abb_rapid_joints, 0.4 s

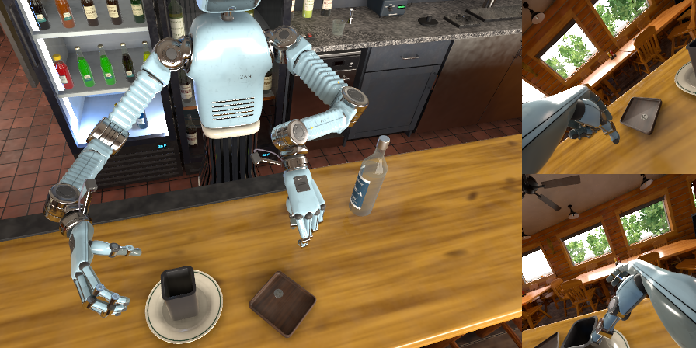R joints 35 48 1 60 102 -45 1, 688 -344 190, 24 85 -48, 97 -18 16, 108, tips 16 22 127, 25 155 127, 6 155 127, -11 156 122, -28 155 103. L joints 68 38 -54 94 33 -79 64, 641 54 149, 0 0 -100, -100 0 0, 14, tips 17 -62 127, 16 -115 127, 7 -70 82, -9 -63 71, -20 -61 63. Torso joints 507. Camera 1117 -194 864, -68 21 -70, 26 96 3
T_ROB_R: MoveAbsJ [35.0,47.7,1.4,60.0,102.4,-44.8,1.1], vmax, fine, tool0;
T_ROB_R: g_MoveTo 108.0;
T_ROB_R: Set_thumb [16.3,22.4,126.5];
T_ROB_R: Set_index [25.2,154.7,127.0];
T_ROB_R: Set_middle [6.1,155.4,127.2];
T_ROB_R: Set_ring [-11.0,155.9,122.5];
T_ROB_R: Set_little [-28.3,155.5,103.2];
T_ROB_L: MoveAbsJ [67.5,38.3,-54.1,94.2,32.5,-79.0,63.7], vmax, fine, tool0;
T_ROB_L: g_MoveTo 13.5;
T_ROB_L: Set_thumb [17.4,-62.4,127.2];
T_ROB_L: Set_index [16.5,-114.8,127.4];
T_ROB_L: Set_middle [6.9,-70.1,81.6];
T_ROB_L: Set_ring [-9.1,-62.6,71.5];
T_ROB_L: Set_little [-20.4,-61.0,62.9];
Set_torso [507.2];

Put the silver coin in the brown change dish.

Stop;
